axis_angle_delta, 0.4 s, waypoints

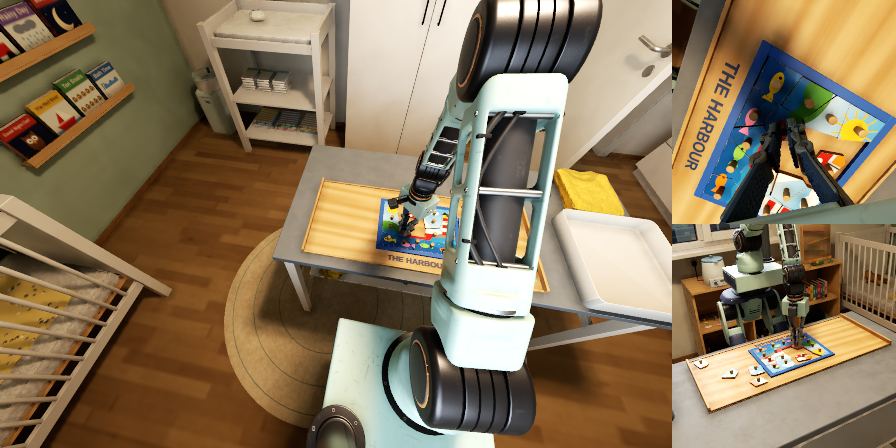R 469 7 37, 0 0 -100, 71 70 0, 11. Base. Camera -11 149 727, 54 11 -83, 20 -98 0

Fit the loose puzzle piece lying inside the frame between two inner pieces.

position: 0.0 0.0 0.0; gripper: 2.4
base: 0.0 0.0 0.0
